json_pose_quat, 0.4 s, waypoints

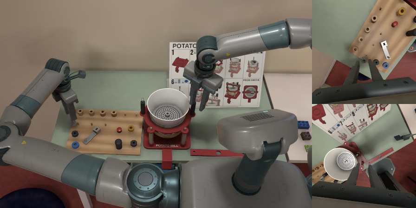R 467 74 239, 1 1 -100, -63 -78 -2, 33. L 525 585 78, 0 0 -100, -76 -65 0, 34. Base. Camera -299 214 1131, 65 1 -76, 3 -100 1
{"right": {"position": [0.467, 0.074, 0.239], "rotation": [0.008, -0.943, 0.334, -0.004], "gripper": 0.033}, "left": {"position": [0.525, 0.585, 0.078], "rotation": [0.000, 0.909, -0.416, -0.001], "gripper": 0.034}, "base": [0.000, 0.000, 0.000]}

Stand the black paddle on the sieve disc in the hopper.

{"right": {"position": [0.434, -0.092, 0.219], "rotation": [0.002, -0.943, 0.334, -0.001], "gripper": 0.030}, "base": [0.000, 0.000, 0.001]}
